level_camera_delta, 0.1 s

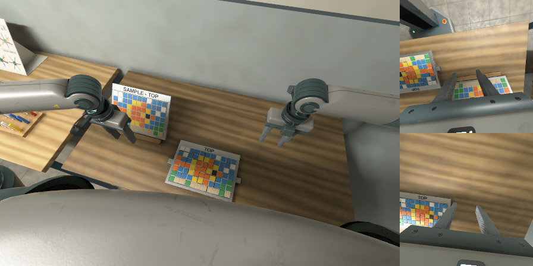R 278 590 283, -1 100 0, 96 1 -28, 60. L -293 587 294, 0 100 0, -96 0 28, 60. Base. Head 9 62. Camera 770, 0 88 47, 100 0 0

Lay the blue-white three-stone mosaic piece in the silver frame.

R506499500500500499500 L500500500 B500500500
